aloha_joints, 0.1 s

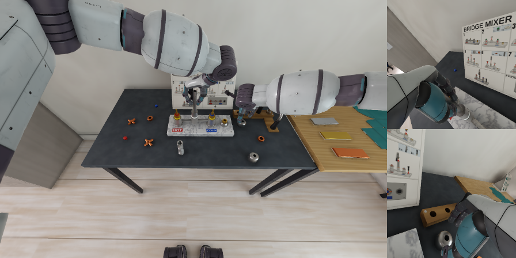R joints 118 47 -118 106 49 -82 121, 740 -292 851, 1 -1 -100, 63 -77 2, 60, tips 21 18 153, 34 98 154, 9 99 155. L joints 129 15 -114 98 78 -98 143, 719 -1 982, 0 0 -100, -47 -88 0, 8, tips 22 -46 152, 34 -72 154, 9 -76 153. Torso joints 458. Base. Head 1 52. Camera 203 1 1409, 62 1 -78, 2 -100 0
[2.253, 0.265, -1.984, 1.714, 1.367, -1.709, 2.495, 0.06, 0.022, -0.046, 0.152, 0.034, -0.072, 0.154, 0.009, -0.076, 0.153, 2.067, 0.820, -2.058, 1.853, 0.853, -1.429, 2.115, 0.50, 0.021, 0.018, 0.153, 0.034, 0.098, 0.154, 0.009, 0.099, 0.155, 0.458, 0.000, 0.000, 0.000, 0.017, 0.901]

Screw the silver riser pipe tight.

[2.279, 0.323, -2.003, 1.813, 1.237, -1.588, 2.288, 0.00, 0.024, -0.065, 0.146, 0.032, -0.062, 0.151, 0.008, -0.069, 0.150, 2.069, 0.819, -2.058, 1.855, 0.854, -1.432, 2.116, 0.50, 0.021, 0.018, 0.153, 0.034, 0.098, 0.154, 0.009, 0.098, 0.155, 0.457, 0.000, 0.000, 0.000, 0.017, 0.901]
